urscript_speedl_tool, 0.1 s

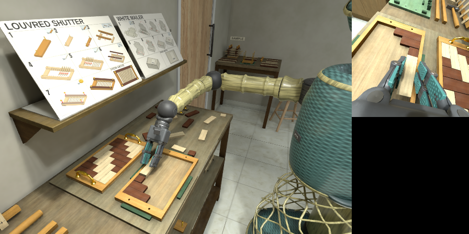R -106 572 674, -31 74 -59, -89 -1 45, 32. Camera 634, 0 47 88, 100 0 0

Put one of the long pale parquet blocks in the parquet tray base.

speedl(in_tool([0.004, 0.008, 0.009, 0.00, 0.00, 0.00]), a=5)
rq_move(255)
